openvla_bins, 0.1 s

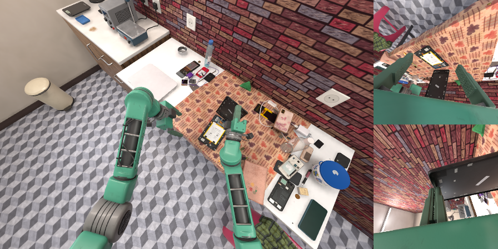R 238 -91 572, 24 -94 24, -2 25 97, 0. L -36 -2 617, 50 32 80, -6 -92 40, 104. Base. Head 8 67. Camera 728, 0 -40 -92

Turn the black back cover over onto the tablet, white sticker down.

123 130 131 130 134 120 0 128 128 128 128 128 128 255 128 128 128 128 128
